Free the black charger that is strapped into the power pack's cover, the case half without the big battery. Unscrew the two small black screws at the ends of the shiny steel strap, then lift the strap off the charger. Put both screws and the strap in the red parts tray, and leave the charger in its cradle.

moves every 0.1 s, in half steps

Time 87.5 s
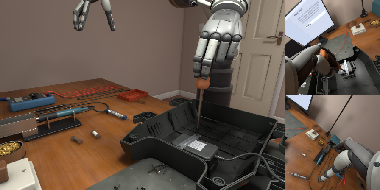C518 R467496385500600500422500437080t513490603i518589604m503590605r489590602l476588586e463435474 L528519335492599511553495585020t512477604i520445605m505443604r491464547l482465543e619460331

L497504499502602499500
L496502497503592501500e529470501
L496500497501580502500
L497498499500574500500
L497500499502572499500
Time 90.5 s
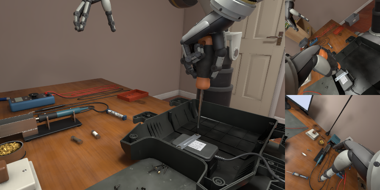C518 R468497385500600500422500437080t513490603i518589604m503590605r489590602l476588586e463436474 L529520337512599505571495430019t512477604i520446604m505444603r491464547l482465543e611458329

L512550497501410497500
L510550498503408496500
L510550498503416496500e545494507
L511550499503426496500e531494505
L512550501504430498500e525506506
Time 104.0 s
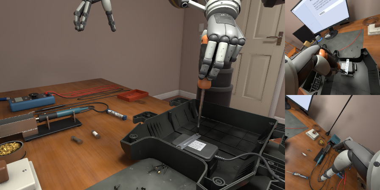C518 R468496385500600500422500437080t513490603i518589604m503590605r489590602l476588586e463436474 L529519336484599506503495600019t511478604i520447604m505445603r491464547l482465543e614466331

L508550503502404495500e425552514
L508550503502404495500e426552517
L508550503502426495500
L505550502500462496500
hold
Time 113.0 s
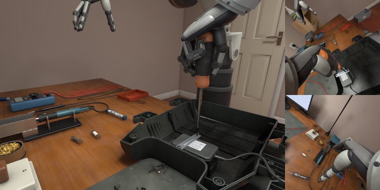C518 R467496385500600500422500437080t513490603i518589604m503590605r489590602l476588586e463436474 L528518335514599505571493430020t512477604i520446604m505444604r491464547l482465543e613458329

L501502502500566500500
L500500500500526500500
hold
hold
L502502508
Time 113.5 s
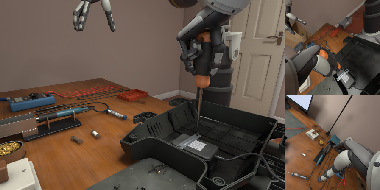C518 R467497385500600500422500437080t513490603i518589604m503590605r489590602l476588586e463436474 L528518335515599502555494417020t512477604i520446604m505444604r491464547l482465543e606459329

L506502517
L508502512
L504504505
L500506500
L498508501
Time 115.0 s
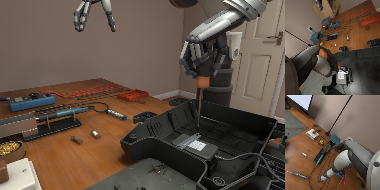C518 R468497385500600500422500437080t513490603i518589604m503590605r489590602l476588586e463436474 L529519337507599511599495485019t512478604i520447604m505445603r491464547l482465543e622456330

L511550499503428496500
L511550499503428496500
L513550498503428496500
L513550498503422496500
L513550498504416498500
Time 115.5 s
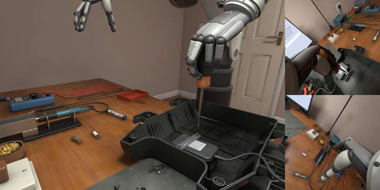C518 R468497385500600500422500437080t513490603i518589604m503590605r489590602l476588586e463436474 L529519337497599514586495550019t512478604i520447604m505445603r491464547l482465543e626456332

L511550499502412499500
L510550498503408496500
L510550498503404496500
L511550499503404496500
L510550502503406496500
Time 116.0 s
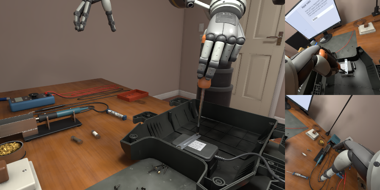C518 R468496385500600500422500437080t513490603i518589604m503590605r489590602l476588586e463436474 L529519336486599508520495598019t512478604i520447604m505445603r491464547l482465543e617464331

L509550500503406496500e426548507
L507550501502404495500e423546510
L508550503502404495500e425548516
L506550504502430495500
L505550502502468495500
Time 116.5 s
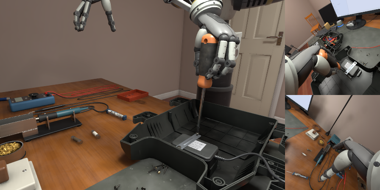C518 R468496385500600500422500437080t513490603i518589604m503590605r489590602l476588586e463436474 L530519336483598497450493586019t512478604i520447604m505445603r491464547l482465543e600472333

hold
hold
L504546500502498495500
L499524498502494495500
L494500496502490495500
L494496496500492496500
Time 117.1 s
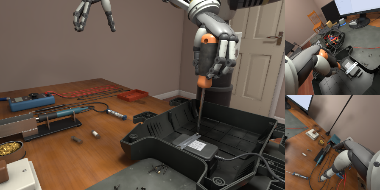C518 R467497385500600500422500437080t513490603i518589604m503590605r489590602l476588586e463436474 L529519336485599498445493584020t512477604i520446604m505444603r491464547l482465543e598473333

L499496498497502499500
L500496500498542501500
L498500496500582500500e558466488
L497502495502602499500
L496502497502606499500
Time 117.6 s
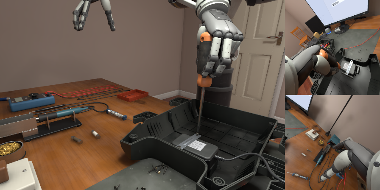C518 R467496384500600500422500437080t513490603i518589604m503590605r489590602l476588586e463435474 L529518335486599505492494599020t512477604i520446604m505444604r491464547l482465543e608467331

L497502499500606500500e579464498
L497502499500604500500
L496500497500604500500
L496500497500604500500e545468505
L498500496501594502500
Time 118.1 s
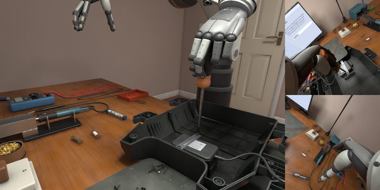C518 R467496384500600500422500437080t513490603i518589604m503590605r489590602l476588586e463436475 L528518335497599514578493562020t512477604i520446604m505444604r491464547l482465543e625458331

L496500497503580501500
L497502499502576499500
L497500499500576500500
L499502498500574500500
L497502499500578500500
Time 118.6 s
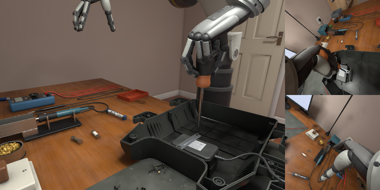C518 R467496385500600500422500437080t513490603i518589604m503590605r489590602l476588586e463436474 L528518335508599513600493495020t512477604i520446604m505444604r491464547l482465543e624456331

L498502501500586500500e454508491
L498502501502592499500
L498500501500598500500
L500500500500594500500
L500500500500558500500
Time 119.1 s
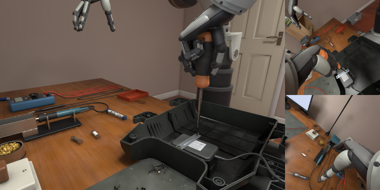C518 R467496384500600500422500437080t513490603i518589604m503590605r489590602l476588586e463436474 L528518335515599503562493422020t512477604i520446604m505444604r491464547l482465543e608460329

hold
L500500500500502500500
hold
L501502502
L505502511
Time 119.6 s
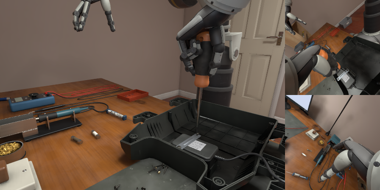C518 R467497385500600500422500437080t513490603i518589604m503590605r489590602l476588586e463436474 L528518335515599502555493417020t512477604i520446604m505444604r491464547l482465543e606460329

L509500518e511492499
L506502513
L502504504
L500508500
L500508500
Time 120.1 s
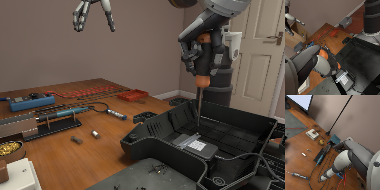C518 R467497384500600500422500437080t513490603i518589604m503590605r489590602l476588586e463436474 L529519337515599502555493417020t512477604i520446604m505444604r491464547l482465543e608460329

L503512501
L505522502
L507534501
L507544501501492497500
L509548500501454497500
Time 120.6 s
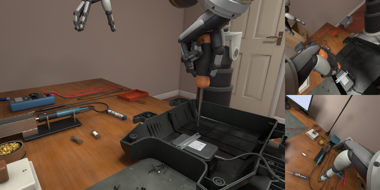C518 R468496385500600500422500437080t513490603i518589604m503590605r489590602l476588586e463436474 L529519338514599502558494418019t513477604i520446604m505444603r491464547l482465543e608460330

L510550498501418497500
L512550497503406496500e565498507
L510550498503410496500e554494507
L508550498504416498500e543496506
L511550499504424498500
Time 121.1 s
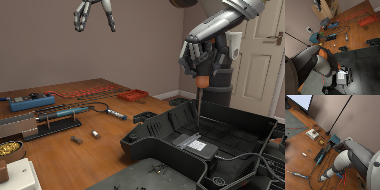C518 R468497385500600500422500437080t513490603i518589604m503590605r489590602l476588586e463436474 L528519337507599511598495483019t512478604i520447604m505445603r491464547l482465543e623456331

L511550499504428498500
L511550499503428496500
L511550499503426496500
L510550498503422496500
L512550497504414498500
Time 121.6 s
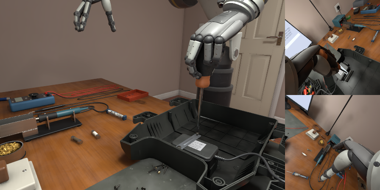C518 R468497385500600500422500437080t513490603i518589604m503590605r489590602l476588586e463436474 L528519337498599514588495548019t512478604i520447604m505445603r491464547l482465543e626458332

L511550499504406498500
L511550499503400496500
L509550500503396496500
L509550500503394496500
L510550502503396496500e422552508
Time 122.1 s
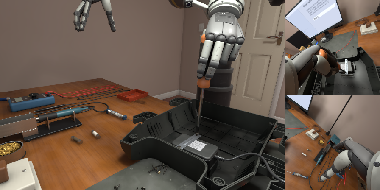C518 R468496385500600500422500437080t513490603i518589604m503590605r489590602l476588586e463436474 L529519336486599507516495599019t512478604i520447604m505445603r491464547l482465543e614467331

L510550502503396496500e422550513
L508550503503404496500e428552517
L505548502502440495500e454540515
L504548503502476495500
hold
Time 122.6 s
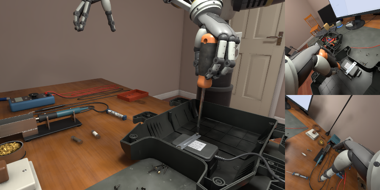C518 R468496385500600500422500437080t513490603i518589604m503590605r489590602l476588586e463436474 L529519336483599498452494588019t512478604i520447604m505445603r491464547l482465543e601473333

hold
L498526496502494495500
L496504495503490496500
L494498496501492497500
L497494499
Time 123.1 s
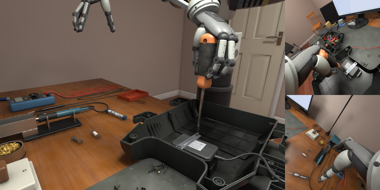C518 R467497384500600500422500437080t513490603i518589604m503590605r489590602l476588586e463436474 L529519335485599498448493585020t512477604i520446604m505444604r491464547l482465543e599474333

L500494500
L499498498500506500500
L495502494500542500500
L490504489500582500500e554468488
L489502490500600500500e569462487
